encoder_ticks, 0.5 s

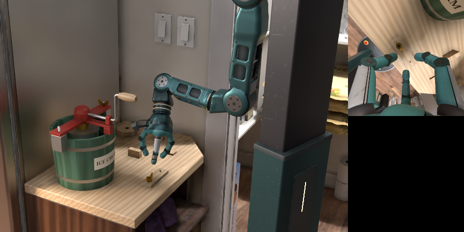R joints -19 -4 101 38 -107 66, 319 154 97, 13 7 -99, 74 -68 5, 46, tips 0 -31 152, 27 16 153, -27 16 152. Torso joints 820. Base. Camera -929 1229 941, 67 -63 -39, -67 -74 2
1832,2003,3197,2475,835,2803,46,0,-31,152,27,16,153,-27,16,152,820,0,0,2048

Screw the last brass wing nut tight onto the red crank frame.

1751,2085,3012,2468,875,2845,46,0,-31,152,27,15,153,-28,16,152,820,0,0,2048
